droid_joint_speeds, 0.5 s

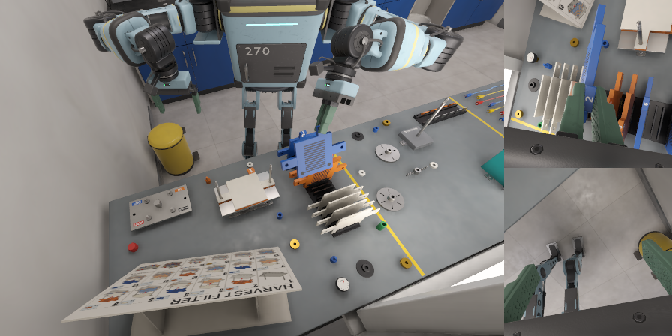R joints 117 61 -82 118 99 -100 58, 419 -289 240, 0 0 -100, 0 -100 0, 110. L joints 110 43 -74 116 67 -80 -1, 541 135 281, 56 -23 -80, -81 -35 -47, 9. Torso joints 451. Base. Camera 985 -10 726, -57 -6 -82, -5 100 -4

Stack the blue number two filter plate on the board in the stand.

[0.00, 0.00, 0.00, 0.00, 0.00, 0.00, 0.00, 0.00, 0.02, -0.32, -0.35, 0.32, -0.94, -0.25, 0.44, 1.00, -0.001, 0.000, 0.000, 0.000]
